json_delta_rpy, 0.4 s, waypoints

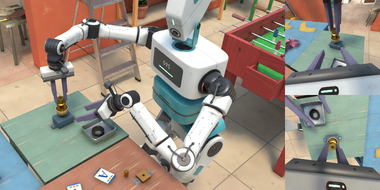R 557 -202 144, 0 0 -100, 100 -10 0, 30. L 501 -89 121, 50 -65 -57, -79 -61 0, 70. Base. Camera 888 910 1051, -45 -65 -61, -85 53 6

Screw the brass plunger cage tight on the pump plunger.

{"right": {"position": {"x": 0.0, "y": 0.0, "z": 1.0}, "rotation": {"roll": 0.0, "pitch": 0.0, "yaw": -12.5}, "grip": 0.33}, "left": {"position": {"x": 0.0, "y": 0.0, "z": -0.2}}}
